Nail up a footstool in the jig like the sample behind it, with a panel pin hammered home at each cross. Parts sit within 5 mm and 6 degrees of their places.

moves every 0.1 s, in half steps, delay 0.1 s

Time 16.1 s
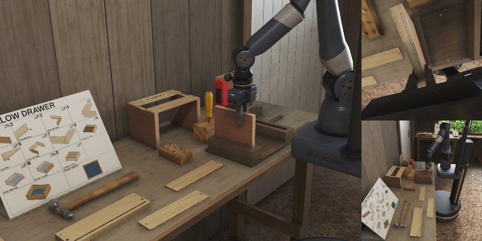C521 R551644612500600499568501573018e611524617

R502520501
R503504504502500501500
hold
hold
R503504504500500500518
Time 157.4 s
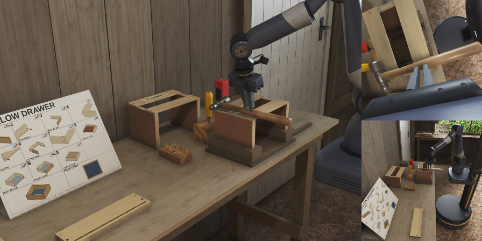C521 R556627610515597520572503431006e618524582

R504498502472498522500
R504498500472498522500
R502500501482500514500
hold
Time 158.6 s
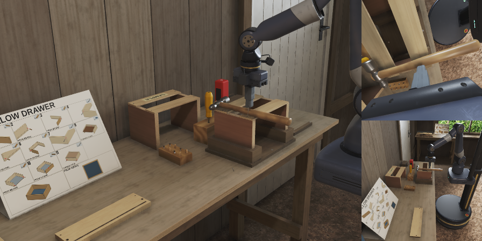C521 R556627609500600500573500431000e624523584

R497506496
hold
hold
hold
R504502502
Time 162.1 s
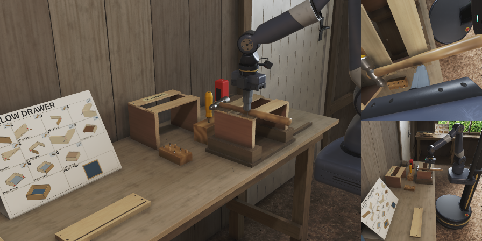C521 R554629608499600501573501431000e622523584

hold
hold
R507546499
R510570498
R512568497
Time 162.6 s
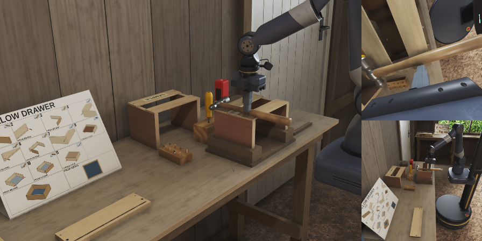C521 R554630608498600501573502431000e621523585

R496502503500500500510
R499502502500500500505
hold
hold
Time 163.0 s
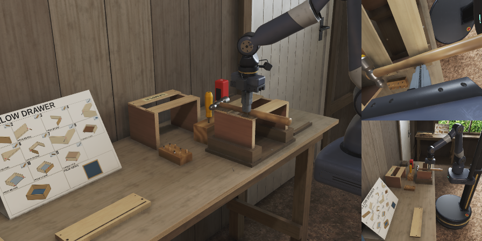C521 R554630608498600501573502431001e621524584

hold
R502500501500500500516
R502498501
R504492502
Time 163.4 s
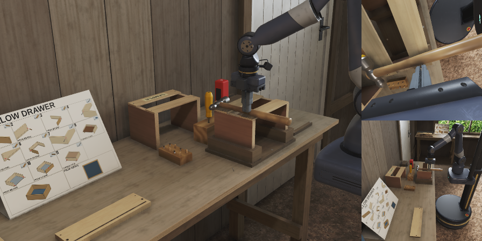C521 R554630608498600501573502431008e621523584

R505486503
R508484506
R511486510
R507492508
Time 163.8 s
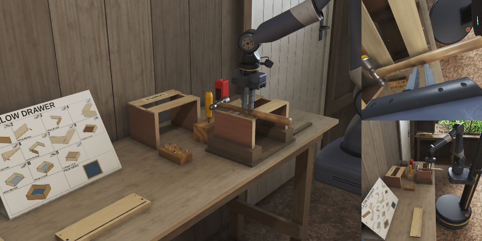C521 R555628609498600501573502431017e623523584

hold
R502500501
hold
hold
R510484516500498500500
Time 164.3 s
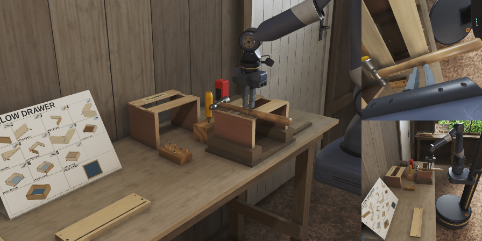C521 R555627610498600501573502431017e624523584

R517472535501492498500
R521476559504482497500
R521486581506472496500
R520490594509468495500
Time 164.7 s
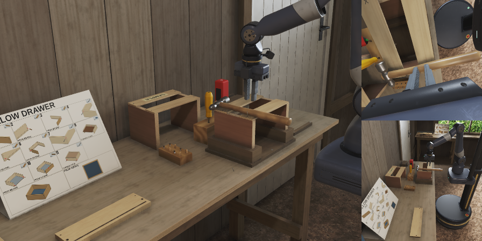C521 R559622622500600503581502441017e626522586

R521490596510466494500
R521490596510464494500
R520490598509464495500
R521494596509466495500
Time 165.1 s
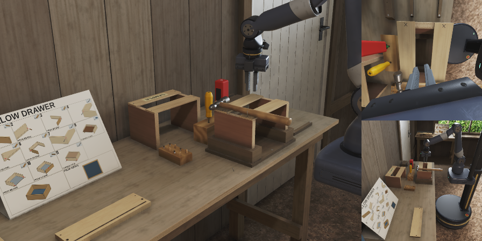C521 R563620643502599510594502465017e624524593

R521496596511466496500
R518498597511464496500
R518498597510464498500
R519500595510466498500
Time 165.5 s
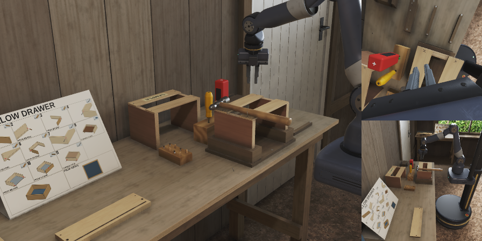C521 R566620662501599517599501488017e622526598

R518502593511466501500
R515514589511466501500
R514528582511466501500
R513546575510464502500
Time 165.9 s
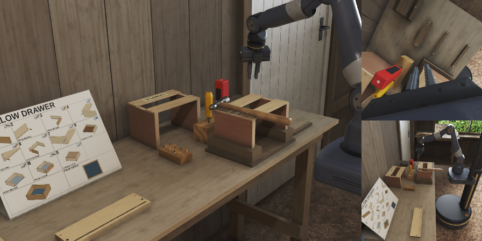C521 R570622682496597523599501514017e621529607

R511558570511464505500
R511566565511466505500
R510570562511466505500
R510572562509464504500
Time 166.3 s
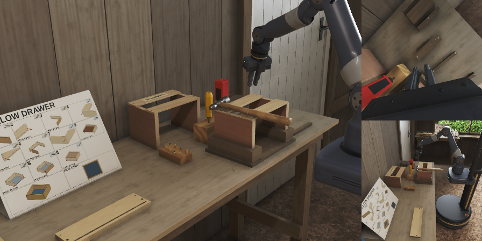C521 R572638700484595528590502543017e619537622

R509570560509464504500
R509568560511466505500
R509568560511466505500
R507558550507470503500
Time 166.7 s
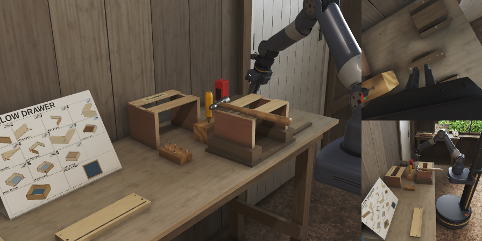C521 R574651711475592529578501563017e619545632

R506544538505478503500
R504522520505488503500
hold
hold
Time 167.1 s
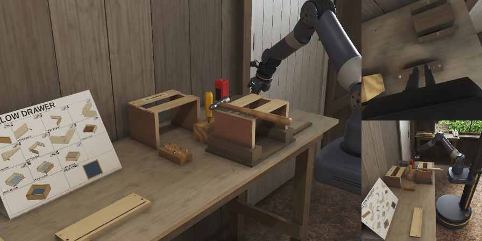C521 R575660719469591529568500573017e620553641

hold
hold
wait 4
R500498496
hold
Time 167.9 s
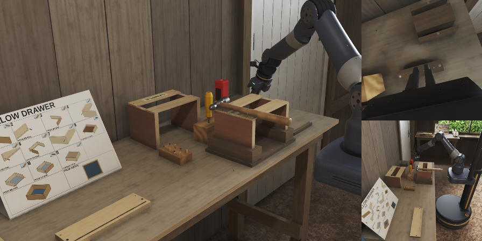C521 R575659718469591529569500573017e620553641

hold
hold
R502510501
R502522501
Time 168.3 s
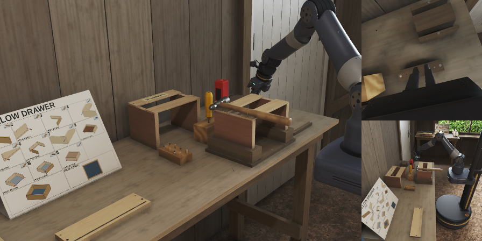C521 R574660718469591529569500573017e619554641

R503524499
R501516498
R501506498
R501500498
